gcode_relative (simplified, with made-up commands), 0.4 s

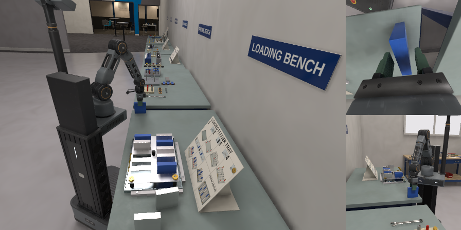R 401 -78 94, 0 1 -100, 84 55 0, 50. Base. Camera -832 -908 779, 81 34 -47, 41 -91 4

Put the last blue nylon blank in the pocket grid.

G91 G1 X-0.3 Y0.4 Z-17.2 A-0.2 B0.2 C0.0 S2.6
